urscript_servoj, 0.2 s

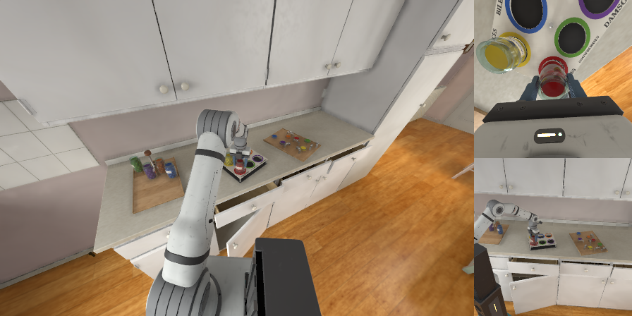R joints 100 47 80 0 53 0, -54 -624 97, 0 1 -100, -98 18 1, 55. Torso joints 587. Base. Head -87 41. Camera -72 66 742, 4 -75 -66, -100 -5 0
servoj([1.7491, 0.8243, 1.4030, -0.0078, 0.9213, 0.0057])
rq_move(127)
set_torso([0.587])
set_base([0.000, 0.000, 0.0000])
set_head([-1.5173, 0.7142])

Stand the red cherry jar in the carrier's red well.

servoj([1.7493, 0.8415, 1.4099, -0.0081, 0.8955, 0.0059])
rq_move(150)
set_base([0.000, 0.000, 0.0004])
